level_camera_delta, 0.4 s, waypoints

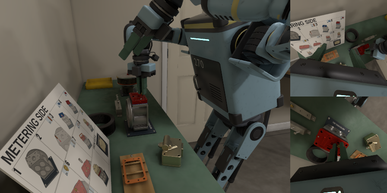R -19 252 753, 0 100 0, 84 0 -55, 10. L -38 58 507, -61 76 23, 36 0 93, 75. Base. Camera 1276, -1 35 94, 100 3 0

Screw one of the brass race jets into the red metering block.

R500509502500500500490 B500500500
